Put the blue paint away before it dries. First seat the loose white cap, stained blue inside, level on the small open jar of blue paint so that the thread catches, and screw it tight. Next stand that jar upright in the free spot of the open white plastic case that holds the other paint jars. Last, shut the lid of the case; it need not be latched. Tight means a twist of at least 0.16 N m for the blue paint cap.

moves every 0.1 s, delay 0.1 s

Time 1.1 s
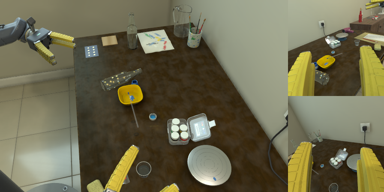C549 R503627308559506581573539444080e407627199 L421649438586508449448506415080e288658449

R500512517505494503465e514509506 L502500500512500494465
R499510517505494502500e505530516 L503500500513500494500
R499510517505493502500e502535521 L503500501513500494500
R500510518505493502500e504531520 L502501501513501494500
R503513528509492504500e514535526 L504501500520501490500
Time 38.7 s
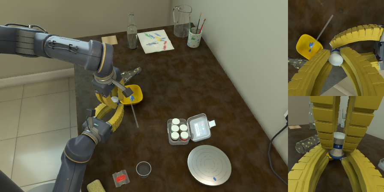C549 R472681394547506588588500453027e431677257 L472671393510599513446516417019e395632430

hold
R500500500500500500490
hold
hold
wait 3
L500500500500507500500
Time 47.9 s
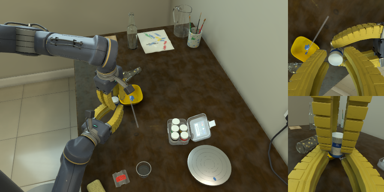C549 R472681393547505588588500453027e430677256 L472671393504600504450505414034e395631431

L501500500496467504500
L500500501497473503500
L500500500498481502500
L500500500499489501479
hold
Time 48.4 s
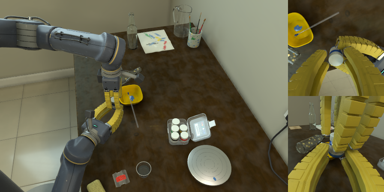C549 R472681393547505588588500453027e430677256 L472671393497600499498499400034e398626432

hold
hold
hold
hold
hold
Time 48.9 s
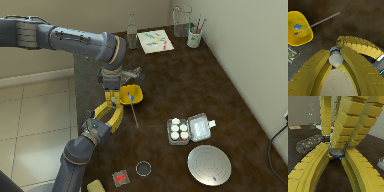C549 R472681393547505588588500453027e430677256 L472671393497600499499499400019e398625433

R500500500
L500501500500500500493
L500501500500500500504
L500500500
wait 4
L500500500500506500500
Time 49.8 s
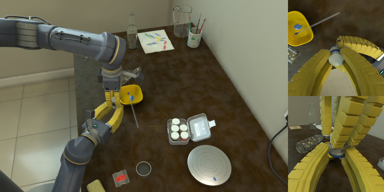C549 R472681393546505588589500453027e430677256 L472671393497600499499499400019e398625433

L500500500499513500500
L500500500499516500500
L500500500499516500500
L500500500500515500500
L500501500500513500500
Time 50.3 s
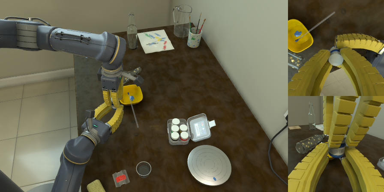C549 R472681393547505588588500453027e429677256 L472671393497600498476497403019e398627432

Le499505496
L500500500500503500500
hold
hold
L500500500500505500500
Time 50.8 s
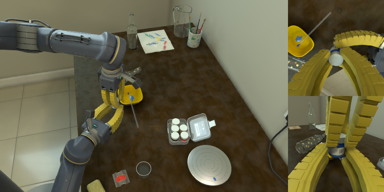C549 R472681393547505588588500453027e429677256 L472671393496600498468497405018e397628431

L500500500500510499500
L500500500499511499500
L500500500499510500500
L500501500500507500500
hold
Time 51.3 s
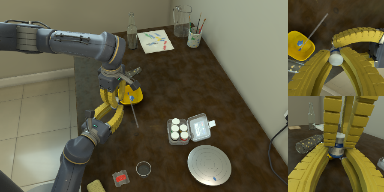C549 R472681393547505588588500453028e429677256 L472671393497600498455497411019e397629430

L500500500500501500500
hold
L500500500500501500500
L500500500500506500500
L500500500500510500500
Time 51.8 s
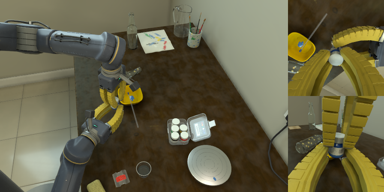C549 R472681393547505588588500453028e429677256 L472671393497600498453497412019e397629430

L500500500500511500500
L500500500500510500500
L501500500500507500500
hold
hold
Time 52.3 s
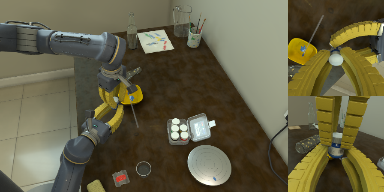C549 R472681393547505588588500452028e429677256 L472671393496600499440497420019e397629430

L500500500
R499500500500499499517
hold
hold
hold
hold
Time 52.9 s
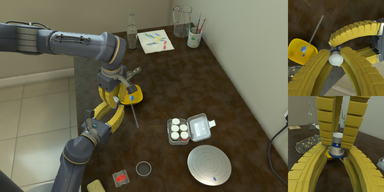C549 R472681393547505588588500453047e429677256 L472671393497600499439497421019e397629430

hold
hold
hold
R498500495
R494499488
R489499479 L500502500
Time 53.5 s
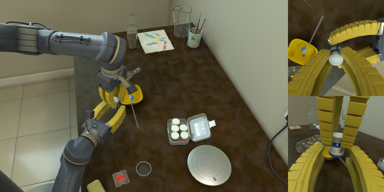C549 R471681392547505588588500453048e428677254 L472671393497600499439497421019e397629430

R486499472 L500506500
R483498467 L500514500500500499500
R482498465500500500500 L500523500501500498500
R482499466499501501500 L500533500502500498500e491525486
R482501469498501502500 L500539500503500498500e490528483
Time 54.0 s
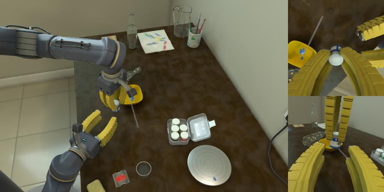C549 R462680375547506588588500453048e415670237 L472679393498600499439498421019e395637426

R482504474495503503500 L500540500
R482507479492505505500 L500537500502500498500
R483510485489507507500 L500530500502500498500
R485512490488507507500 L500522500
R488510494490505505500 L500513500
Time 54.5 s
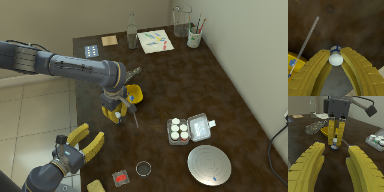C549 R453683364552520583585501447048e412665229 L472697393500600502439502420019e391645420

R492507496494503504500 L500507500500500499524
R496503498497502502500
hold
hold
hold
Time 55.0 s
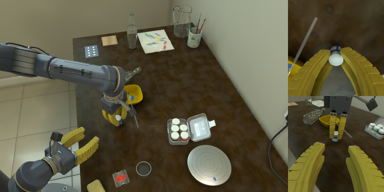C549 R450686362555531578582500442048e411665230 L472701393501600503439503421026e390647419

hold
L500500500
hold
hold
L500495500
L499488501500499500500
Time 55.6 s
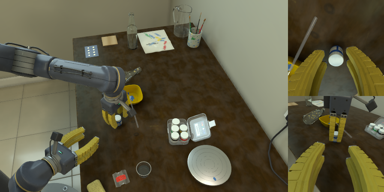C549 R450686362555531578582500442048e411665230 L472701393501600503439503421044e390647420

L493479504500494498500
L485473508501487494500
R501500502499500501500 L472470515501478490500e468509532
R504500505498500502494 L461469521500469486500e456512538
R510498514495500504500 L453469525498462482500e445514540
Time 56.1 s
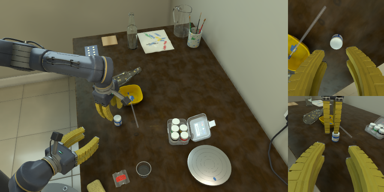C549 R450686362555532578582500442048e412665231 L465689396510599505456509411044e383648429

R516497523491500506500 L449469527495460480500e440514536
R521497531487500508500 L451472526493462480500e439515528
R523496535485500510500 L453474525492465481500e442515519
R525495537484500511500 L456475524492466481500e445515512
R524495537484500511500 L456475524492467481500e447515506
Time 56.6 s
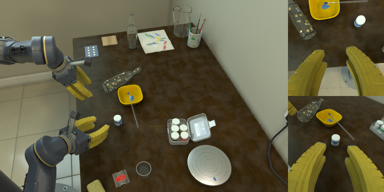C549 R459684375550551570581500442043e430675250 L440673410540591512526502403044e352656446

R520495532487500509500 L463479520493472484500e457512501
R514497522490500507500 L474486514495480489500e471509498
R508499511494500504500 L486492508497489494500
R503499504
R500500501
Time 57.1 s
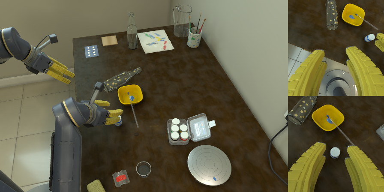C549 R469682389541571558582500442043e441681279 L423663420554581523562480424044e331661448

hold
hold
R501503501
R504509504 L500500500
R507517508
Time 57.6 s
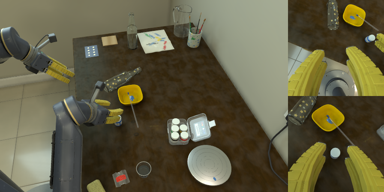C549 R469683390541571558582500442043e441681279 L423663419554581523562480424044e332661448

R509524512
R509526512e501500502
R507524510
R504518507
R503510504
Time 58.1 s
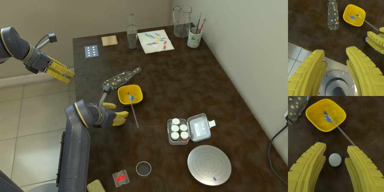C549 R473694395541571558582500442043e442681280 L423663420554581523562480424044e332661448

R501504501
R500502500
hold
R500500500500501500469
hold
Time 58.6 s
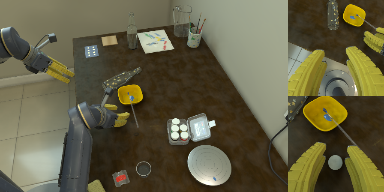C549 R474697396541571558581500442043e442681280 L423663420554581523562480424044e332661448

R500500500500500500500
hold
hold
hold
hold
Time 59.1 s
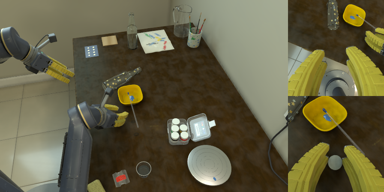C549 R474697396541571558581500442028e442681280 L423663420554581523562480424044e332661448

hold
R500495500
R500488500
R503478500
R508470500e508499512
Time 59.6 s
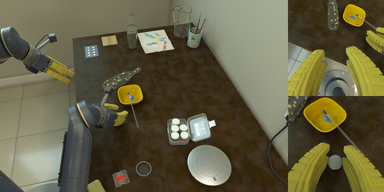C549 R474695396541571558581500442028e443680281 L423663420554581523562480424044e332661448

R518468499
R527471499500501500500
R540479498500503500500
R548488498500504500500e526488504
R552496497500505500500e523488501
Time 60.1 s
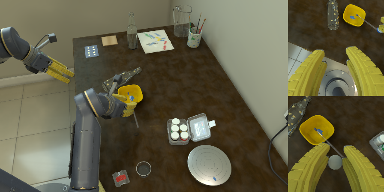C549 R486680395542571557580500440028e453677285 L423663420554581523562480424044e332661448

R554500497500506500500e522487500
R555501497500506500500e522487501
R555501496500506500500e521487502
R554501496500506499500e520487503
R553502497500506499500e519488505
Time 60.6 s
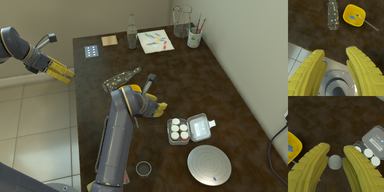C549 R518680393548571551573500431028e467668286 L423663420554581523562480424044e332661448

R550502497500505500500e517489506
R545501497500504500500e515490507
R533501498500504499500
R520501499
R509500500
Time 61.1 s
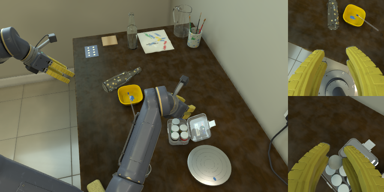C549 R541680392552571547567500426028e474663290 L423663420554581523562480424044e332661448

hold
R500500500
hold
R500501500
R500506500
R500512499501501500500
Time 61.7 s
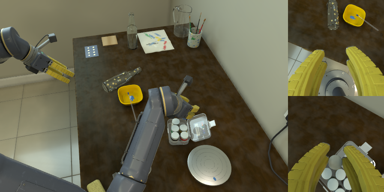C549 R543680392553571547567500426028e475663290 L423663420554581523562480424044e332661448

R500517499
R499518499
R497513500
R495508499
R494504499
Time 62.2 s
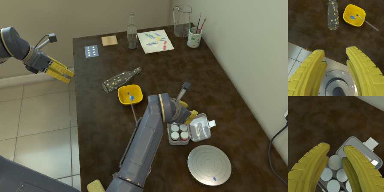C549 R542688391553570547566500425028e472665288 L423663420554581523562480424044e332661448

R495502499
R498502500
R500504501e497503503
R501508501
R500511500
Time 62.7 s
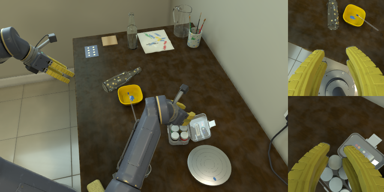C549 R541690391553570547566500425028e471666288 L423663420554581523562480424044e332661448

R500515499
R500518499
R499517500
R499514501
hold
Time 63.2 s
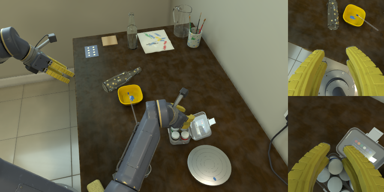C549 R541695391553571547566501425016e470667288 L423663419554581523562480424044e332661448

hold
hold
hold
R500500500500500500510
hold
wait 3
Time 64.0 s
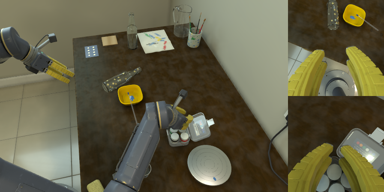C549 R541697391553570547566500425014e469667288 L423663420554581523562480424044e332661448

hold
R500499500
R500495500
R500488500
R500480499500501501500
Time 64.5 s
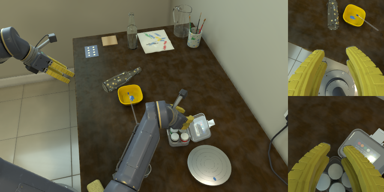C549 R541695391553570547566501425026e470667288 L423663420554581523562480424044e332661448

R502475499499505502494
R506475500498510504500e503500523
R510481502496516507500
R517489504495523509500
R521496506494527510500
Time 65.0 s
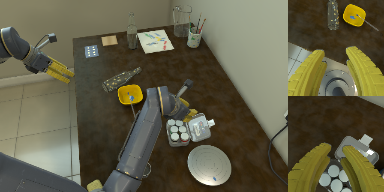C549 R543684391554575538555503417021e472666296 L423663420554581523562480424044e332661448

R520499507494527510500
R516500506495523509500
R511500504496517506500
R507500503497511504500
hold
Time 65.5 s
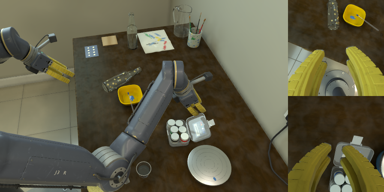C549 R552683393551586509516501401021e473661324 L423663420554581523562480424044e332661448

hold
hold
hold
R502504500
R505509500
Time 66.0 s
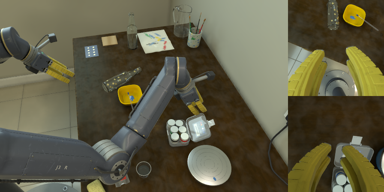C549 R553683394550587506511500401021e473660327 L423663420554581523562480424044e332661448

R509514499500501500500
R511518500
R511518500500501499500
R510516500
R507511501
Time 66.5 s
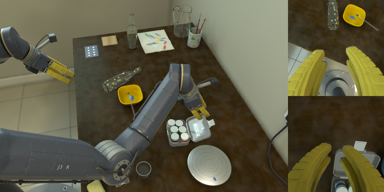C549 R558692394550586504510499400021e475659326 L423663420554581523562480424044e332661448

R504506501
R501503500
hold
hold
R500500500500500500478
hold
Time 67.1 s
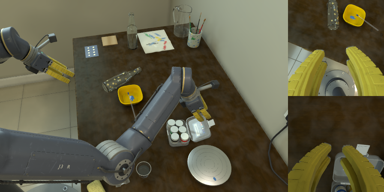C549 R560694394550586505510500400021e476658325 L423663419554581523562480424044e332661448

hold
hold
hold
hold
R500499500
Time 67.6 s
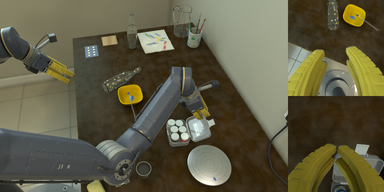C549 R560694394550586505510500400001e476658325 L423663420554581523562480424044e332661448

R499498500501500497500
R498496500501500494500e493507496
R497494500501500490500
R496491500501500487500
R495490499501500485500
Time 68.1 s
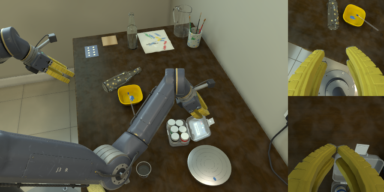C549 R559692394559580506510500400000e474661323 L423663420554581523562480424044e332661448

R494491499502500484500
R493491499502500484500
R493492499502500484500
R492492499502500484500
R492493499502500484500
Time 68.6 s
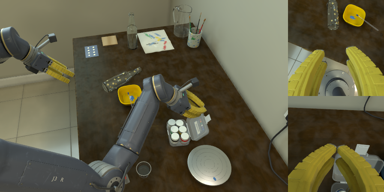C549 R555687394580559508510500400000e469666314 L423663420554581523562480424044e332661448

R492493499502500484500
R491494499501500484500
R491494499501500484500
R491495499502500484500
R490495498502500484500
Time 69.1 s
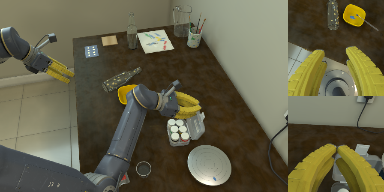C549 R550683393595530509510500400000e464671307 L423663420554581523562480424044e332661448

R490496499502500484500
R490497499501501484500
R490497499501500485500
R492498499501500489500
R495499499501500492510
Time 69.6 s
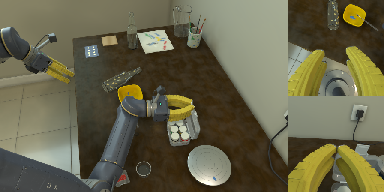C549 R545682393599505510510499400000e461673305 L423663420554581523562480424044e332661448

R497500500
hold
hold
hold
hold
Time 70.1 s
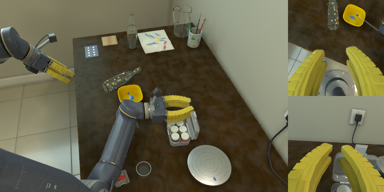C549 R544682393600500509509500400018e460674305 L423663419554581523562480424044e332661448

hold
hold
R493500499
R485500498500500500531
R476503493500500503500
R469506487500500507500
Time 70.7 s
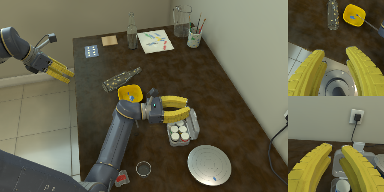C549 R540682392600501509509500400018e459675304 L423663420554581523562480424044e332661448

R464511478499500512500
R464515472498500516500
R470518473498499517500
R479519478498500514500
R493519487499500508500e495501489
